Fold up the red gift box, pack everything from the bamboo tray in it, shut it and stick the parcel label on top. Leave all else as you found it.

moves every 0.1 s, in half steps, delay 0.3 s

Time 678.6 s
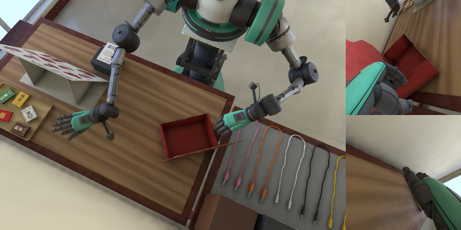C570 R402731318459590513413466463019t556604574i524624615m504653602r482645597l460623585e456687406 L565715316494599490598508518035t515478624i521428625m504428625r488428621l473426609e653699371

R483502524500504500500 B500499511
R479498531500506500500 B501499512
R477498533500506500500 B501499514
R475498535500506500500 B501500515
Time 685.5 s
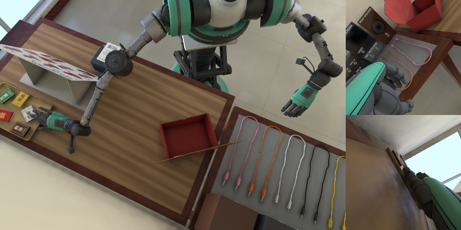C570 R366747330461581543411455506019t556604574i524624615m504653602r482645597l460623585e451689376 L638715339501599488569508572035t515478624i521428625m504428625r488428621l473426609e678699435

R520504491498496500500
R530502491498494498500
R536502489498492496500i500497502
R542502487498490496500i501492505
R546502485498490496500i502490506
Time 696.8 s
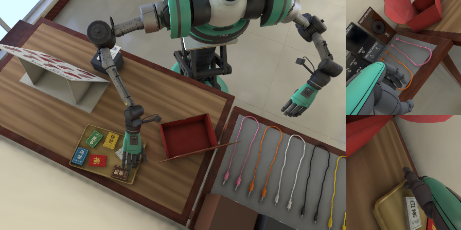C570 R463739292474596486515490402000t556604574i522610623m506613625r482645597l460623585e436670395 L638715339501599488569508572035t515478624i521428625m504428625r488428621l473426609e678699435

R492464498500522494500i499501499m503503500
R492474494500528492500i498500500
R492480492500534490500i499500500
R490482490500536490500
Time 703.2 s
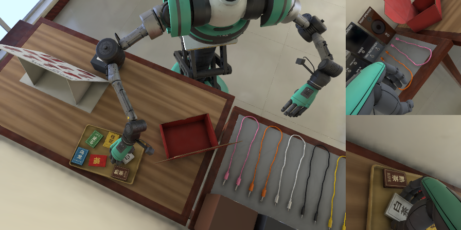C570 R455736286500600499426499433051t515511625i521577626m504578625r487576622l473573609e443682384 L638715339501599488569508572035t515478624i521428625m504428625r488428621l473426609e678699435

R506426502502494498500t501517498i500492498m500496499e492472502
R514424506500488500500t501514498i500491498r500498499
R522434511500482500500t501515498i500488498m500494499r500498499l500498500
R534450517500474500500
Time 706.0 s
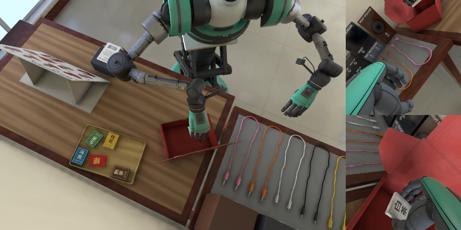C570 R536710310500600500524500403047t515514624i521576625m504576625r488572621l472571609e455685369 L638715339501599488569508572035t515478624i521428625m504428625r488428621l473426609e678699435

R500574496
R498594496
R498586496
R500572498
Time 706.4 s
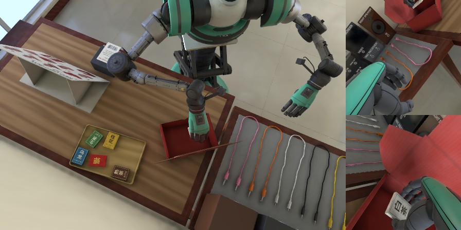C570 R536712310500600500524500403047t515514624i521576625m504576625r488572621l472571609e455686370 L638715339501599488569508572035t515478624i521428625m504428625r488428621l473426609e678699435

R500560500
R500548500
R500538500
R500522500
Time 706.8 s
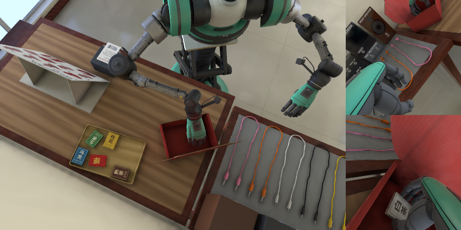C570 R536730309500600500524500403047t515514624i521576625m504576625r488572621l472571609e454691373 L638715339501599488569508572035t515478624i521428625m504428625r488428621l473426609e678699435

hold
hold
hold
R498504500t501508499i499495499m500498499
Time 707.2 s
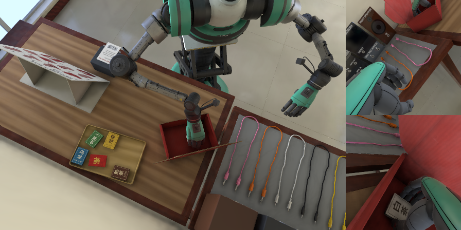C570 R536736309500600499524499403047t516514624i521575625m504576625r488572620l472571609e455693374 L638715339501599488569508572035t515478624i521428625m504428625r488428621l473426609e678699435

R498502500t500501500i500500501m500499500
R498500500t500499500i500501500m500501500r500501500l500501500
R498492500t500499500i500502500m500502500r500502500l500502500
R498454500t500498500i500502499m500503500r500503500l500503500
R498412498t500497500i500503500m500503500r500504500l500504500e498468484
R492392498500502500500t500493500i500509500m500509500r500512501l500513500
R482402496t500496500r500512501l500515500
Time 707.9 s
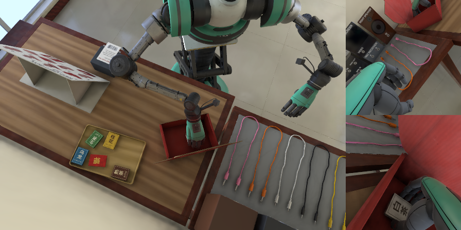C570 R536735309500600500524500403050t516512624i521577626m504577625r488573620l472572609e455693374 L638715339501599488569508572035t515478624i521428625m504428625r488428621l473426609e678699435

R460424493502506500500
R438444490502508500500
R416468488500512500500t499500500
R400484485500512500500r500501500
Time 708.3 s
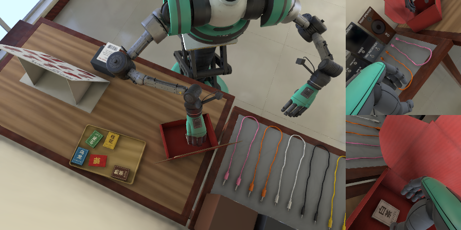C570 R534716308500600500523500403064t516506624i521586626m504586625r487585622l472587610e454687372 L638715339501599488569508572035t515478624i521428625m504428625r488428621l473426609e678699435

R390494483500514500500
R387496481500516500500t500501500
R385498481500516500500
R385500481500516502500
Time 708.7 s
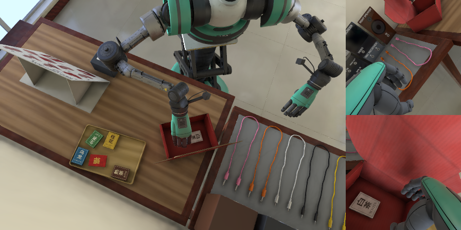C570 R519710306500600500517500401065t515506624i521587626m504587625r487586622l472589609e446680379 L638715339501599488569508572035t515478624i521428625m504428625r488428621l473426609e678699435

R389502477500516502500
R393506471500516500500
R401512459500518500500
R407518446500520500500
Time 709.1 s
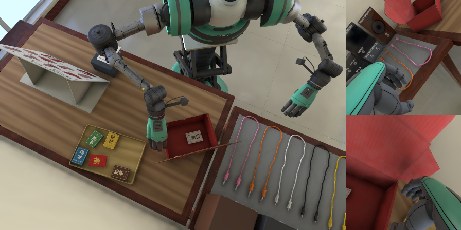C570 R496710302500600500506500400064t515507624i521587626m504587625r487587622l472589609e438671390 L638715339501599488569508572035t515478624i521428625m504428625r488428621l473426609e678699435

R416528434500520500500
R420532426500520502500
R424534422500520502500e525538453
R424534420498520502500
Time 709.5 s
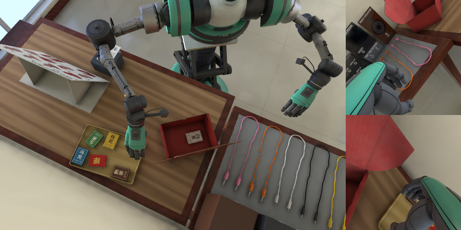C570 R476712294501600500494500400064t515507624i521587626m504587625r487587622l472589609e436668393 L638715339501599488569508572035t515478624i521428625m504428625r488428621l473426609e678699435

R424532420498520502500
R430530426498520502500
R455520451
hold
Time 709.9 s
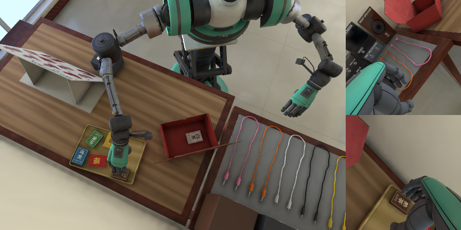C570 R458719277501600501479501402064t515507624i521587626m504587625r487587622l472589609e441675385 L638715339501599488569508572035t515478624i521428625m504428625r488428621l473426609e678699435

hold
hold
R500500500
R502516500
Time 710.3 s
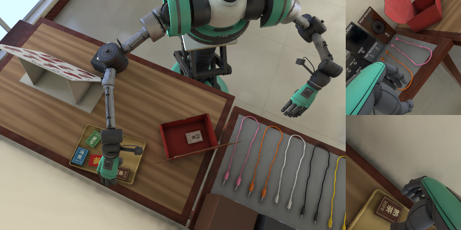C570 R451723269501600500472501404064t515507624i521587626m504587625r487587622l472589609e447680377 L638715339501599488569508572035t515478624i521428625m504428625r488428621l473426609e678699435

R504544504
R506560506
R506558504
R504538508
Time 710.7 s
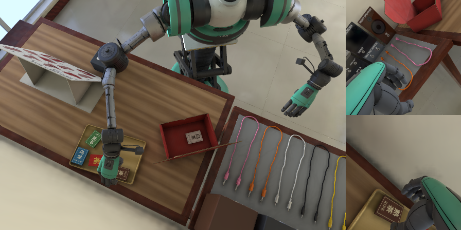C570 R451724269500600500472500404064t515507624i521587626m504587625r487587622l472589609e447680377 L638715339501599488569508572035t515478624i521428625m504428625r488428621l473426609e678699435

R506520516
R505504522
R507504526
R505508520i500497500
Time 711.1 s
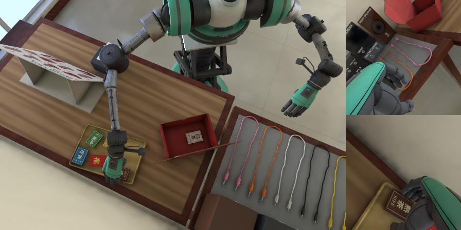C570 R452735270500600500472500404065t515507624i521587626m504587625r487587622l472589609e447683378 L638715339501599488569508572035t515478624i521428625m504428625r488428621l473426609e678699435

R502510506m500499501
R500512496
hold
hold
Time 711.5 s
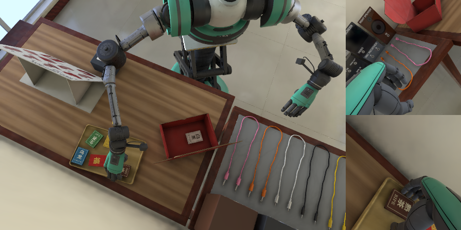C570 R453735274500600499472499404065t515507624i521588625m504587625r487587622l472589609e444682381 L638715339501599488569508572035t515478624i521428625m504428625r488428621l473426609e678699435

hold
Rt500505500i500495500m500495500r500495500l500497500
R498502498
Rt500505500i500495500r500495500l500497500
R498504500502498500500t500504500i500495500m500495500r500495500l500496500
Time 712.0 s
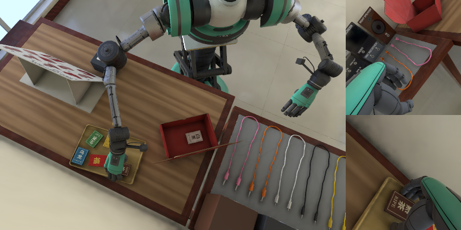C570 R453736273500600500472500404063t515507624i521586625m504585625r487587622l472589609e445682381 L638715339501599488569508572035t515478624i521428625m504428625r488428621l473426609e678699435

R500504500t500504500i500495500m500495500r500495500
Rt500504500i500495500m500495500r500495500l500496500
R500504500t500499500i500495500m500498500r500495500l500497500
Ri500495500m501500500r500499500l500497500
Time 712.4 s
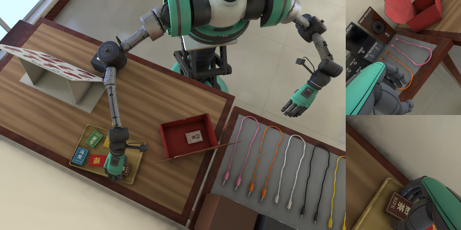C570 R453736273500600500473500404052t515513624i521581625m504580625r488580622l472583610e445682381 L638715339501599488569508572035t515478624i521428625m504428625r488428621l473426609e678699435

Ri500495500m500501500r500501500l500497500
Ri500495500l500497500
Ri500494500l500497500
R500492502t500503500i500498500m500499500l500497500
R500470502t500510499i500495499m500497499r500499500
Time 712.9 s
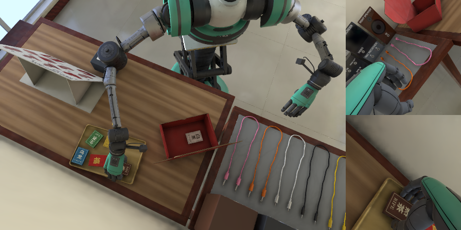C570 R453736272500600500473500404051t515512624i521578626m504578625r487577622l472579610e445683380 L638715339501599488569508572035t515478624i521428625m504428625r488428621l473426609e678699435

R504442502500498500500t501517498i499493498m500495499r500498500
R510422510t501519497i499491498
R525422523500494500500i499489498m500494499r500498500l500498500
R541428539500492500500i500488498r500498500
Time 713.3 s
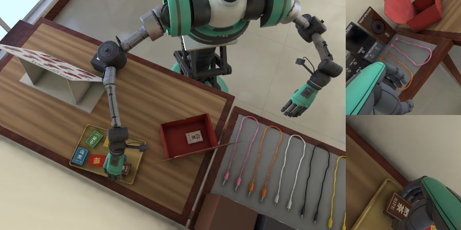C570 R453733273500600500473500404048t515514624i521577626m504578625r487578622l472575610e445682381 L638715339501599488569508572035t515478624i521428625m504428625r488428621l473426609e678699435

R557440555502490500500r500498500
R570454566502488498500r500498500
R580464572502484498500
R586470574502484498500r500498500
